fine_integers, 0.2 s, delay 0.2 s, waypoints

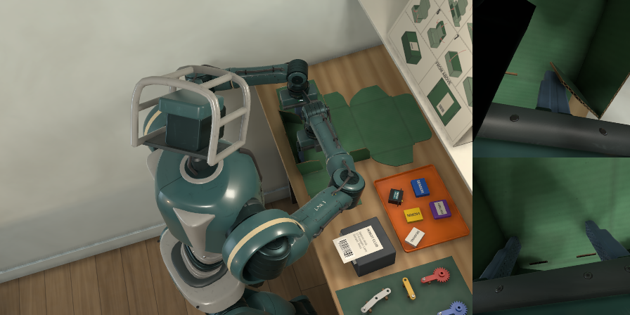R 424 139 15, 0 -1 -100, 95 -31 0, 94. L 457 290 36, -4 2 -100, -94 34 5, 0. Base. Camera -161 -821 1591, 19 57 -80, 85 -50 -16
42410,13919,1469,25390,18434,-61,9420,45694,29004,3645,17933,-25521,-655,0,0,0,0

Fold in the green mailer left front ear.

42408,13906,-278,25354,18401,-44,9458,42341,27275,2245,17923,-25483,-657,47,-13,15,2
